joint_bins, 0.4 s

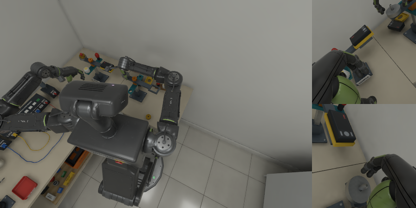R joints 94 -2 -91 82 63 -67 58, 489 175 237, 1 1 -100, 84 54 1, 70, tips 15 4 124, 24 89 125, 6 89 126, -10 41 64, -22 40 57. L joints 83 114 -67 130 102 -64 3, 308 409 297, 1 -1 -100, -97 26 -1, 45, tips 15 -16 124, 24 -77 125, 6 -77 125, -10 -40 66, -22 -39 59. Torso joints 452. Base. Camera -96 -225 1017, 46 14 -88, 27 -96 -1

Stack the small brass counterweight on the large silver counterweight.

132 161 144 168 153 133 82 183 128 128 128 128 128 128 128 128 128 128 128 129 129 128 129 128 128 128 128 128 128 128 121 128 128 128 128 128 128 128 128 128 128 128 128 128 128 128 128 128 128 128
